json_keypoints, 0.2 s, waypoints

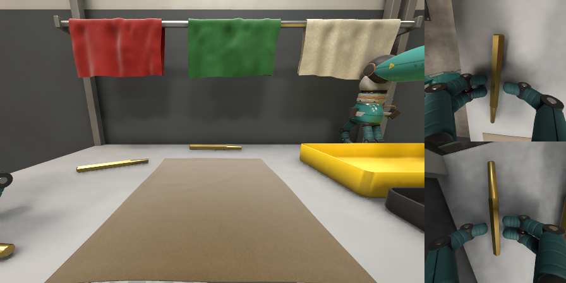R 670 -460 4, 15 0 -99, -99 9 -15, 22, tips 0 -20 130, 12 19 130, -12 19 130. L 307 273 3, -5 -1 -100, 100 0 -5, 23, tips 0 21 129, 12 -20 131, -12 -20 131. Base. Head 0 13. Camera 193 0 135, 98 0 -22, 0 -100 0
{"right": {"points": [652.0, -459.9, 122.9, 690.2, -462.0, 7.2, 648.9, -458.4, 1.1], "thumb": [0.0, -20.2, 129.7], "index": [11.5, 18.9, 130.4], "middle": [-11.5, 18.9, 130.4]}, "left": {"points": [313.2, 274.2, 123.2, 328.4, 273.3, 2.2, 285.0, 273.4, 4.5], "thumb": [0.0, 20.7, 129.1], "index": [11.5, -19.9, 130.7], "middle": [-11.5, -20.0, 130.8]}, "base": [0.0, 0.0, 0.000], "head": [0.001, 0.219]}

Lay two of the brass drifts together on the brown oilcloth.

{"right": {"points": [653.0, -459.8, 122.5, 690.9, -461.9, 6.7, 649.2, -458.3, 0.7], "thumb": [0.0, -20.3, 129.9], "index": [11.5, 19.1, 130.8], "middle": [-11.5, 19.1, 130.8]}, "left": {"points": [313.1, 274.2, 122.7, 328.6, 273.3, 1.7, 284.7, 273.4, 4.0], "index": [11.5, -20.2, 130.8], "middle": [-11.5, -20.3, 130.9]}, "base": [0.0, 0.1, 0.000], "head": [0.001, 0.221]}
